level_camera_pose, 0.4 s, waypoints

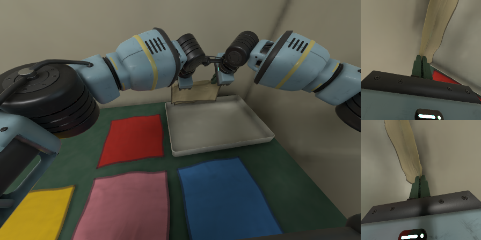R 154 271 527, -12 78 61, -12 -62 77, 2. L 1 274 499, -11 79 61, 14 62 -77, 2. Base. Head -5 45. Camera 441, 0 71 71, 100 0 0
R539568382488578561488438577002 L500568375489579561514562423002 B500500500 E500500

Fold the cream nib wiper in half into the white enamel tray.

R539575380488578561488438577000 L500576373489579560514561422000
